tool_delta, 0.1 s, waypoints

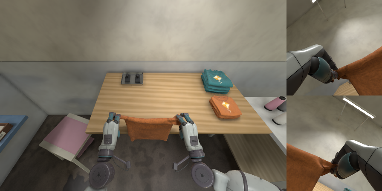R 197 530 314, -7 38 92, -3 -93 38, 0, tips 21 50 153, 31 64 155, 6 62 155. L -141 532 313, 0 45 89, 0 89 -45, 0, tips 21 -50 153, 29 -68 155, 5 -65 154. Base. Head 0 48. Camera 673, 0 74 67, 100 0 0

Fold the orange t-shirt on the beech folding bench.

R498510533513500500501t503527488i498482492m500490495 L499485531487500500500t504474489i500519492m501507497 B500500500 E498500
